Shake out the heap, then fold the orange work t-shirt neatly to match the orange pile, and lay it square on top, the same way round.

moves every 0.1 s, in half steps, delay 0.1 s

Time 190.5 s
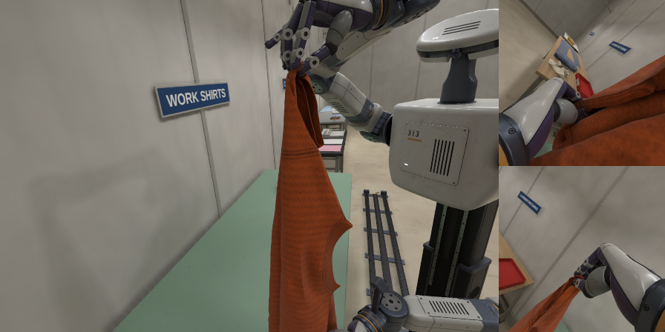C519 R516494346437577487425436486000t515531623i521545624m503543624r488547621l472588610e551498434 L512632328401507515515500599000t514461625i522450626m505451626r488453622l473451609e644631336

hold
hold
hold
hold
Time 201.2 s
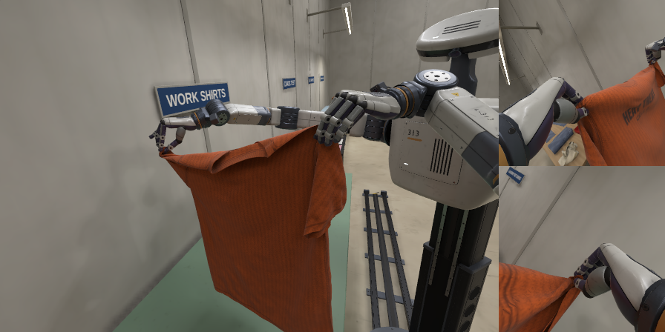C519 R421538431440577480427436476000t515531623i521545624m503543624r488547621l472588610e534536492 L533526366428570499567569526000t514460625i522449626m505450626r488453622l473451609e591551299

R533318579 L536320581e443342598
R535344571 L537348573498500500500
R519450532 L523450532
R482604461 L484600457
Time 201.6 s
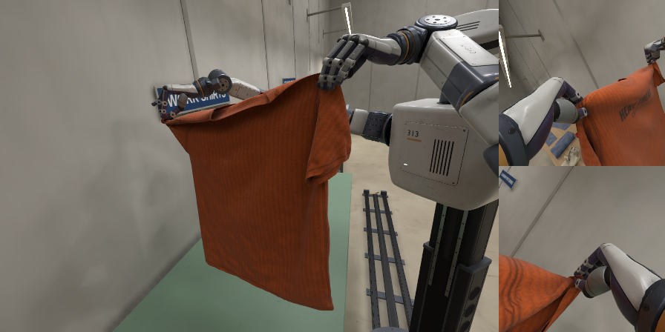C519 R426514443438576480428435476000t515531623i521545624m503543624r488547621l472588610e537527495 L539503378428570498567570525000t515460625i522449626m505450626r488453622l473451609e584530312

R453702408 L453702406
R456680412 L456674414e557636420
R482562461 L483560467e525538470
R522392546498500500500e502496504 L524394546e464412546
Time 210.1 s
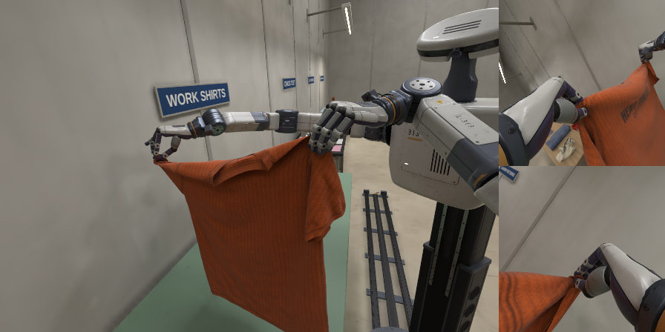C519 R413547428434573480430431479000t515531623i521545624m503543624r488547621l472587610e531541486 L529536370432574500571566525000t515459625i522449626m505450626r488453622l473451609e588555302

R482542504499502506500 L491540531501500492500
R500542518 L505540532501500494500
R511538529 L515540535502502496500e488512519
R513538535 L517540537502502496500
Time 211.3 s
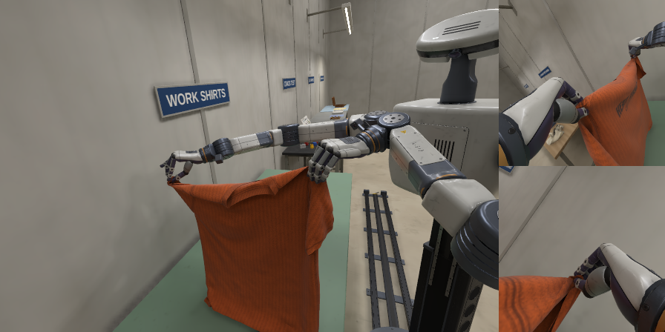C519 R418574444432571481432429480000t515531623i521545624m503543624r488547621l472587610e537558501 L535563392442581503579556526000t515459625i522449626m505450626r488453622l473451609e580562316

R513540531e516534523 L513540533501502494500
R513542531e518544520 L513542535
R513542531e518542518 L515540535501500494500
R513542533e520540518 L515540535
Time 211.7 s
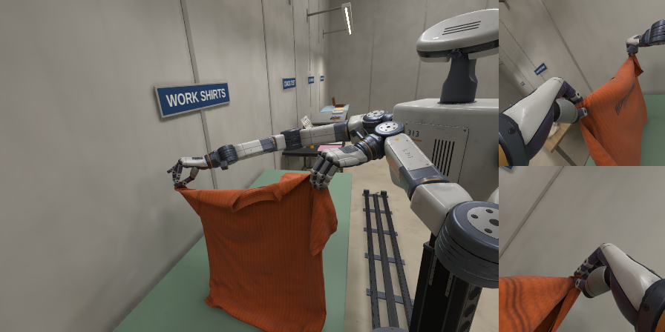C519 R420582451432571481432429480000t515531623i521545624m503543624r488547621l472587610e541565505 L538571399445583504581553526000t515459625i522449626m505450626r488453622l473451609e577566322

R513540531e520536516 L515540535501502494500
R513540531e519536514 L515540535
R513540531e521536514 L515540533501500494500
R515542531e521536514 L515542533501500494500
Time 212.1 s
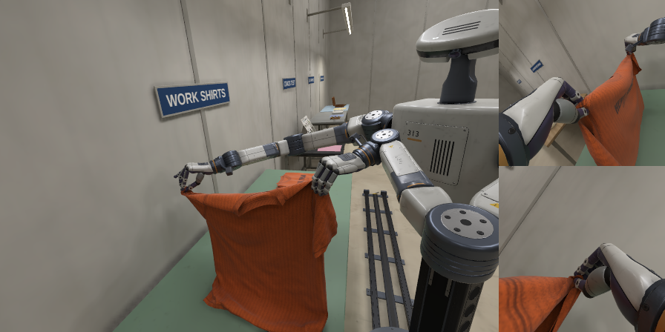C519 R423589456432571481432429480000t515531623i521545624m503543624r488547621l472587610e545573508 L541579405447585505583550525000t515459625i522449626m505450626r488453622l473451609e576571329

R513540531e521534512 L513540533499502494500
R513540533e521534510 L515540535500502496500
R513542531e521532508 L515540535502502496500
R515542531e521530508 L515542535501500494500
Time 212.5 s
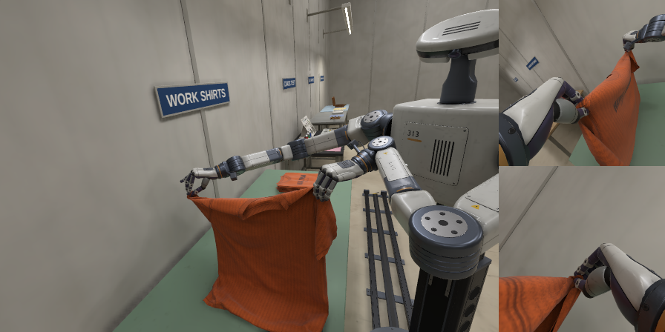C519 R425598463432571480432429480000t515531623i521545624m503543624r488547621l472587610e550579511 L544587412450586506585547525000t515459625i522449626m505450626r488453622l473451609e575575335

R513540531e521528508 L515542535501500494500
R513540531e521526508 L515542533
R513542531e521526506 L515540535502502496500
R513540531 L513538533501502494500
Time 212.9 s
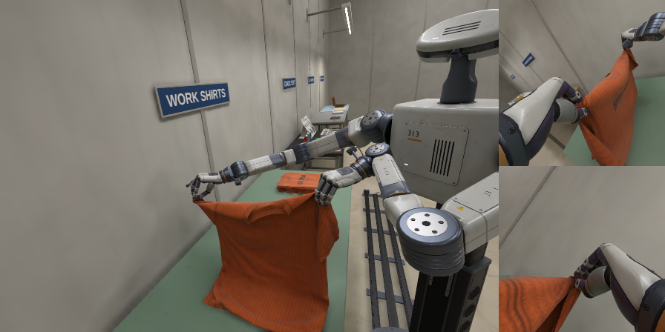C519 R428607470432571481432429480000t515531623i521545624m503543624r488547621l472587610e554585512 L547597420454588507587544525000t515459625i522449626m505450626r488453622l473451609e575580342

R510532525 L513532527e508530525
R508522519 L510524519e510532519
R505512510 L505512512500500498500
L502504504
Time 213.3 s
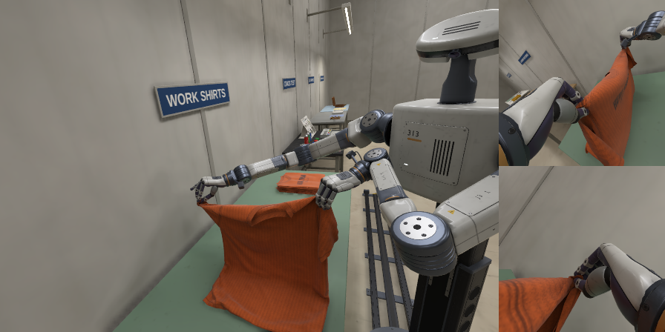C519 R430611473432571480432429480000t515531623i521545624m503543624r488547621l472587610e556587514 L549601423456589507587542525000t515459625i522449626m505450626r488453622l473451609e577585346

hold
hold
hold
hold
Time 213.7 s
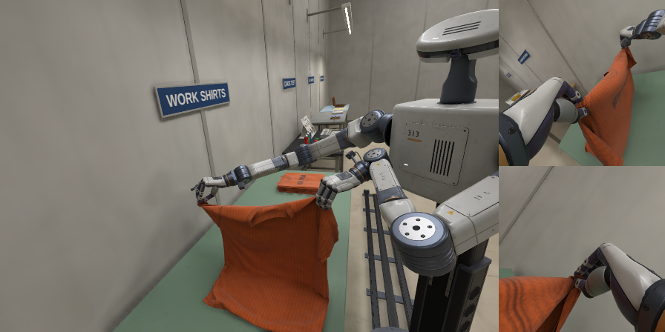C519 R430611473432571481432429480000t515531623i521545624m503543624r488547621l472587610e556587514 L549601423456589507588541525000t515459625i522449626m505450626r488453622l473451609e577585346

R502498502
hold
hold
hold
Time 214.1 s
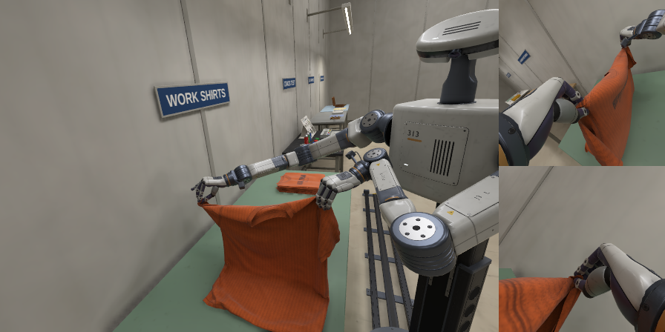C519 R430611473432571481432429480000t515531623i521545624m503543624r488547621l472587610e557587514 L549601423456589507588542525000t515459625i522449626m505450626r488453622l473451609e577585346

hold
hold
hold
hold
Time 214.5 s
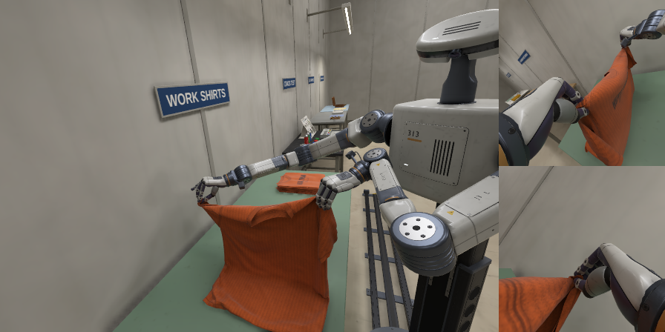C519 R430611473432571481432429480000t515531623i521545624m503543624r488547621l472587610e556587514 L549601423456589507588542525000t515459625i522449626m505450626r488453622l473451609e577585346

hold
hold
hold
hold
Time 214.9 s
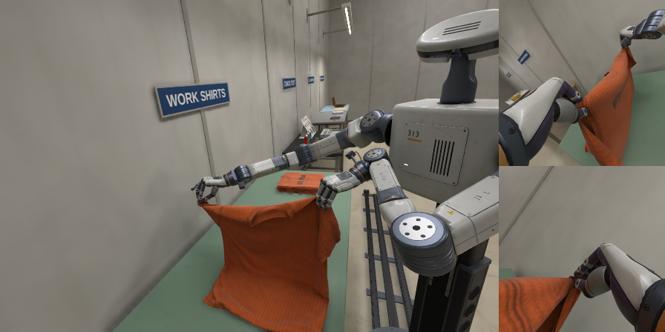C519 R430611473432571481432429480000t515531623i521545624m503543624r488547621l472587610e556587514 L549601423456589507588542525000t515459625i522449626m505450626r488453622l473451609e577585346

hold
hold
hold
hold
hold
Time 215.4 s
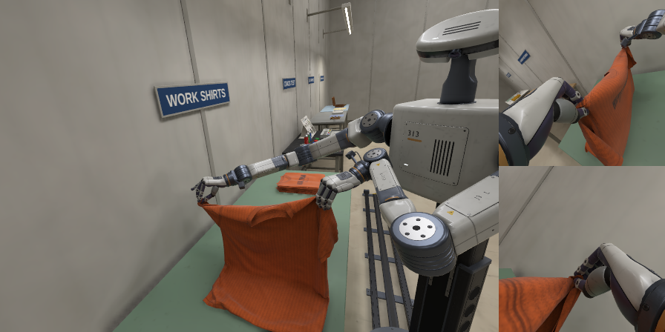C519 R430611473432571481432429480000t515531623i521545624m503543624r488547621l472587610e556587514 L549601423456589507588542525000t515459625i522449626m505450626r488453622l473451609e577585346

hold
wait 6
B495495500
B487486500
B476476500
